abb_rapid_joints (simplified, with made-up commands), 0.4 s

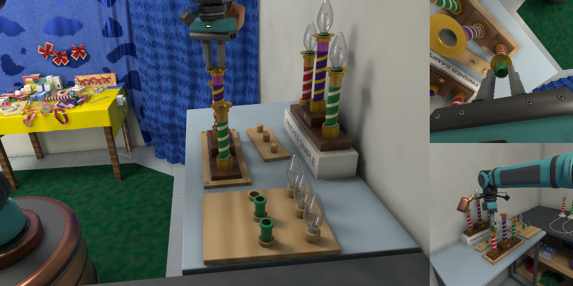R joints 2 14 80 0 85 -57, 805 -35 218, 0 0 -100, -82 58 1, 25. Camera 739 -896 430, 5 89 -45, 99 -9 -6
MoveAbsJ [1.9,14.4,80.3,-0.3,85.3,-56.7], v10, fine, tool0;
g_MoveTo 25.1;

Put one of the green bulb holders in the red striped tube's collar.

MoveAbsJ [1.9,14.5,82.9,-0.3,82.6,-56.7], v50, fine, tool0;
g_MoveTo 0.0;
